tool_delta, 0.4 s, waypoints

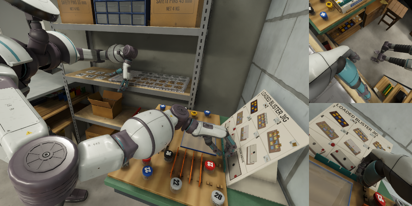R 308 455 478, 47 87 -17, 82 -50 -29, 8, tips 22 45 152, 33 73 154, 9 73 154. L -281 368 1078, -73 67 13, -52 -67 52, 119, tips 21 14 152, 30 -130 154, 6 -130 154. Base. Camera 1352, 2 44 90, 100 -4 0

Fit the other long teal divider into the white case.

R501496514500500500496t500501500i500499501m500499500 L500500500 B500500500
